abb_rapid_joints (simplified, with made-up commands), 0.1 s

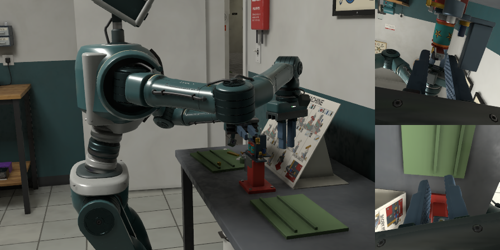R joints 85 52 -78 102 -92 100 -62, 464 -252 1040, 0 -2 -100, -93 -36 1, 20. L joints 35 34 -49 101 -65 46 -67, 433 -23 1010, 1 -99 -17, 100 1 0, 22. Torso joints 442. Base. Camera -25 -1442 1379, 17 96 -22, 98 -18 -3
T_ROB_R: MoveAbsJ [84.8,51.8,-77.6,101.7,-92.0,99.6,-61.9], v10, fine, tool0;
T_ROB_R: g_MoveTo 20.0;
T_ROB_L: MoveAbsJ [35.5,33.8,-48.8,100.6,-64.8,46.5,-67.0], v10, fine, tool0;
T_ROB_L: g_MoveTo 21.6;
Set_torso [441.9];
Set_base [0.0,0.0,0.0];

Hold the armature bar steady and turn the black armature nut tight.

T_ROB_R: MoveAbsJ [84.8,48.0,-77.8,102.9,-91.9,99.9,-75.9], v200, fine, tool0;
T_ROB_L: MoveAbsJ [35.3,33.7,-48.9,100.3,-64.8,46.5,-67.4], v30, fine, tool0;
